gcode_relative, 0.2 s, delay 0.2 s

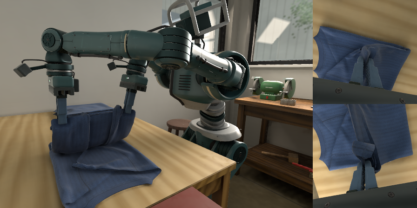R 398 119 964, 25 6 -97, 21 -98 0, 4. L 598 166 961, 3 1 -100, 21 -98 0, 8. Base. Camera 555 723 1101, -40 -90 -19, -91 40 1

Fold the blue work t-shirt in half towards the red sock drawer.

T1 G91 G1 X-1.3 Y9.3 Z-5.1 A0.0 B0.0 C0.0 S1.6
T2 G91 G1 X-1.4 Y9.5 Z-5.1 A-0.7 B-0.2 C0.0 S7.6
